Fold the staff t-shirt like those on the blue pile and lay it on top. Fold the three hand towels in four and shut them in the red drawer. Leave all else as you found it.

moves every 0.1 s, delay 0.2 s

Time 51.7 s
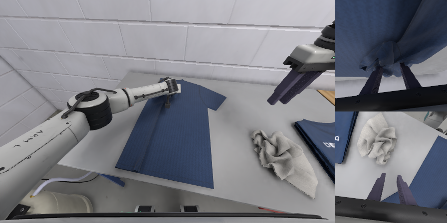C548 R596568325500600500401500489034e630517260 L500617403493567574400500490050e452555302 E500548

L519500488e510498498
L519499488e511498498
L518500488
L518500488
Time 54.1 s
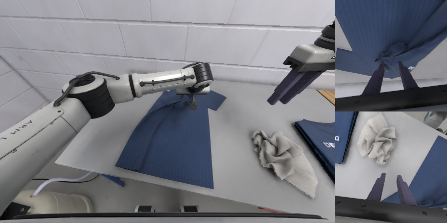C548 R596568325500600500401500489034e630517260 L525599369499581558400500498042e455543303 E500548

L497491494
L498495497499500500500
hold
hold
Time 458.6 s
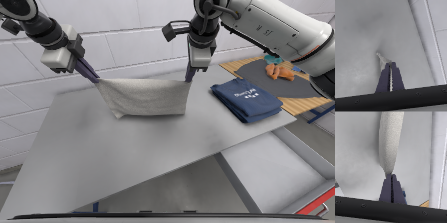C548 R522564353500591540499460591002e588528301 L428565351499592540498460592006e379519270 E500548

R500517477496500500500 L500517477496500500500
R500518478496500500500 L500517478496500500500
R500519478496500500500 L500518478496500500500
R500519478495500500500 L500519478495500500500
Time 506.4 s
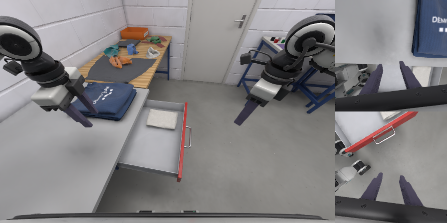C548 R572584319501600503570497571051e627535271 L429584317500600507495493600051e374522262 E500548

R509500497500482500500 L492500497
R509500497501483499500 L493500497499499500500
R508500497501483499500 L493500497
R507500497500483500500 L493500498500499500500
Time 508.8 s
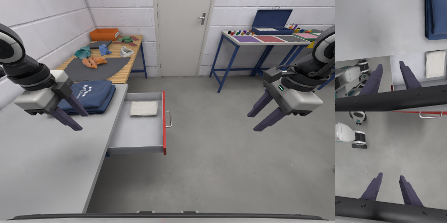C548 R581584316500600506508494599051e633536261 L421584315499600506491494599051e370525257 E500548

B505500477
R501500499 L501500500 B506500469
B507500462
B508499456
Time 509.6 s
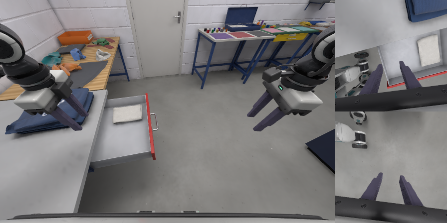C548 R581585315500600505508495600051e633536261 L421585314500600506491494599051e370524256 E500548

B514499430
B514498426
B515499423
B516499421
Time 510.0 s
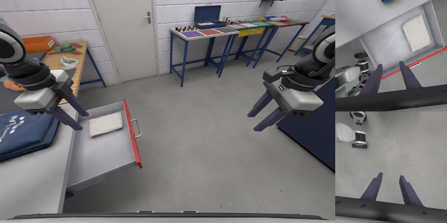C548 R581585315500600505508495600051e633536260 L421585315500600505491495599051e371524256 E500548

R500500500 B517499419
B517499418
B517499418
B516498418
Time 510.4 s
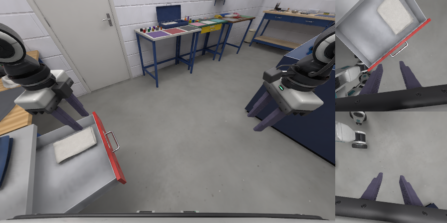C548 R581585315500600505508495600051e633536260 L421585315500600505491495599051e371524256 E500548

B516498419
B516499421
B515499424
B515499427
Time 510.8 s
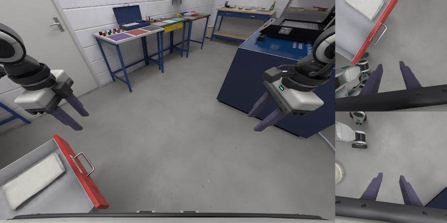C548 R581585315500600505508495600051e633536260 L421585315499600505491495599051e370524256 E500548

B514499430
B513500434
B512500440
B511499445
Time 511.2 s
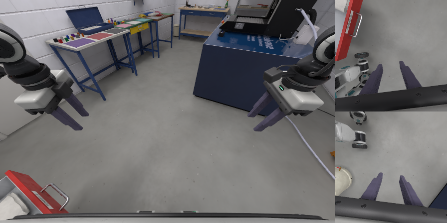C548 R581585315500600505508495600051e633536260 L421585315499600505491495599051e370524256 E500548

B510499451
R500500500 B509500457
R499500500 L499500499 B508500464
B506500470
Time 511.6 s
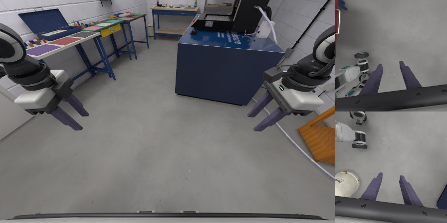C548 R581585315500600505508495600051e633536259 L421585315499600505491495599051e371524259 E500548

B504500477
R500500500 B503500485
R499500501 L499500499 B502500493
R499500501 L499500500
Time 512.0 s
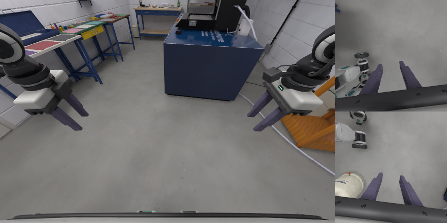C548 R581585315500600505508495600051e633536260 L421585314499600505491495599051e370524256 E500548

B503500501
B507500501
B511500501
B514500502
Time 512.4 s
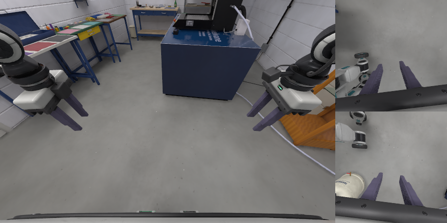C548 R581585316500600505508495600051e633536261 L421585314499600506491494599051e370525256 E500548

B517500502
B521500502
B524500503
B527500504
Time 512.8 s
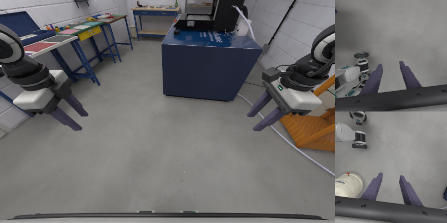C548 R581585316500600505508495600051e633536263 L421585314500600506491494599051e370525257 E500548

B530500504
B534500504
B537500504
B539500505
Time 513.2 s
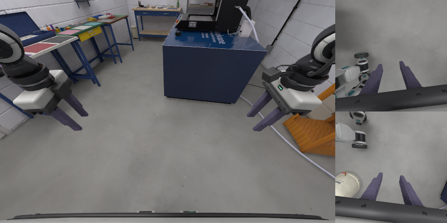C548 R581585316500600505508495600051e633536263 L421585314500600506491494599051e370525258 E500548

B542500505
B545500506
B548501506
B551501506
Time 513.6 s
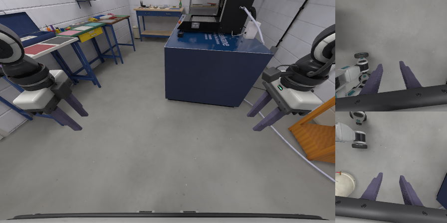C548 R581585316500600505508495600051e633536261 L421585314500600506491494599051e370525256 E500548

B553500507
B555500507
B557500507
B560500507
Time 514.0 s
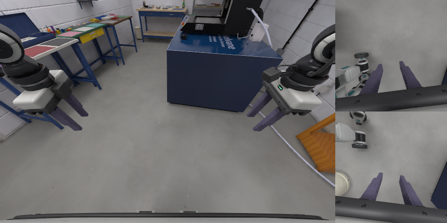C548 R581585316500600505508495600051e633536261 L421585314500600506491494599051e370525256 E500548

B562501508
B564501508
B566501508
B567500509
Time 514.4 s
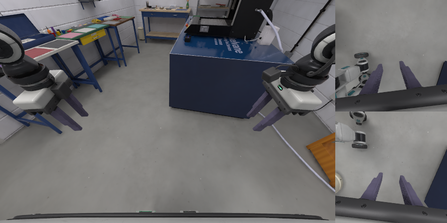C548 R581585316500600505508495600051e633536261 L421585314499600506491494599051e370525256 E500548

B568500509
B570500509
B571501509
B572501509
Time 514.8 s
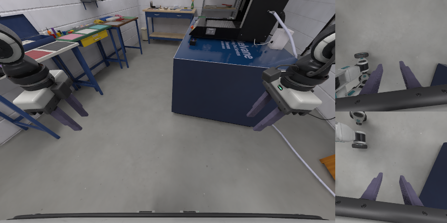C548 R581585316500600505508495600051e633536261 L421585314500600506491494599051e370525256 E500548

B573501509
B574501509
B575500509
B575500509
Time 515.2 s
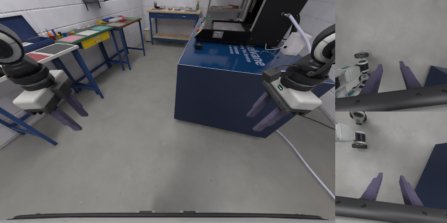C548 R581585316500600505508495600051e633536261 L421585314500600506491494599051e370525256 E500548

B575501510
B575501510
B576501509
B576500509
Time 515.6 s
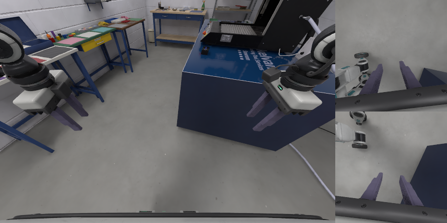C548 R581585316500600505508495600051e632536266 L421585314499600506491494599051e370525259 E500548

B575500509
B574501510
B573501509
B573501509
